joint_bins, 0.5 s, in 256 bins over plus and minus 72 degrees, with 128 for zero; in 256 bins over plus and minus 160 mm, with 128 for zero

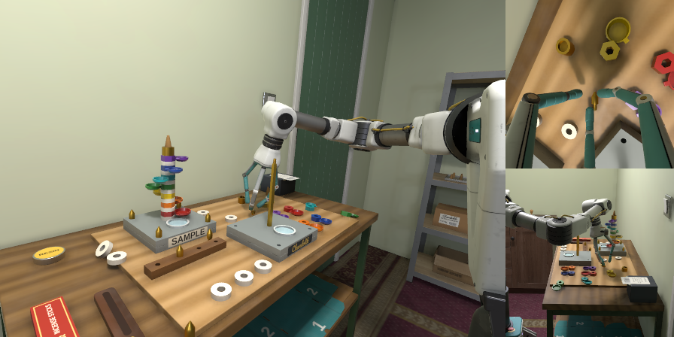R joints 89 48 -75 105 -108 91 60, 596 -168 44, 27 -2 -96, -96 8 -27, 30, tips 0 -21 199, 19 11 200, -19 11 200. Torso joints 236. Base. Camera 153 497 310, 55 -81 -18, -82 -57 7

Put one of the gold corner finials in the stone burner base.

116 152 132 134 145 86 43 44 128 128 128 128 128 128 128 128 128 128 128 128 128
